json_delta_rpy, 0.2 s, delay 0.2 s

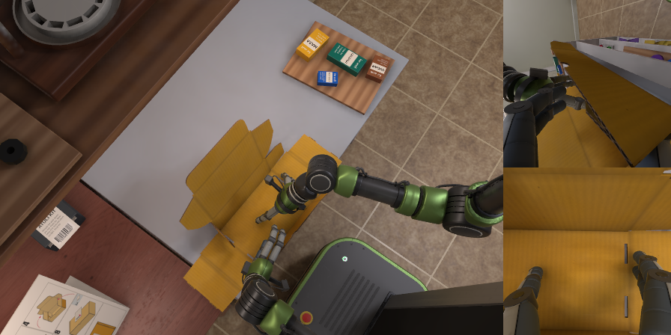R 459 -48 769, 38 -1 -93, 5 -100 3, 126, tips 0 -75 146, 12 74 147, -12 75 146. L 397 56 810, 24 -87 -43, 14 47 -87, 60, tips 0 39 145, 12 -38 147, -12 -38 146. Base. Camera 330 244 1994, 18 -26 -95, -81 -59 0

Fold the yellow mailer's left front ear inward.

{"right": {"grip": 0.93, "thumb": {"thumb_x": 0.0, "thumb_y": 0.2, "thumb_z": -1.4}, "middle": {"middle_x": 0.0, "middle_y": -0.9, "middle_z": 0.9}}, "left": {"position": {"x": 15.8, "y": 19.0, "z": -0.4}, "rotation": {"roll": 2.4, "pitch": -1.2, "yaw": 3.2}}}
